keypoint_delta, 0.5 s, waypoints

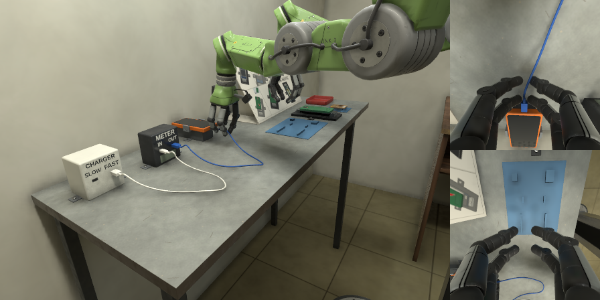R 196 222 981, 0 100 0, 81 0 -59, 21, tips 18 -18 146, 18 18 147, -18 18 147, -18 -19 147. L -22 294 892, -11 99 11, -60 2 -80, 9, tips 19 14 146, 18 -11 147, -18 -13 146, -18 12 146. Base. Camera 343, -2 38 92, 100 5 0

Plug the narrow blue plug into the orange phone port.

R500500500500500500500500500t500499500i500501500m500500500r500500500 L509473493488500484513499517t500510500i500488500m500489500r500511500 B500500500
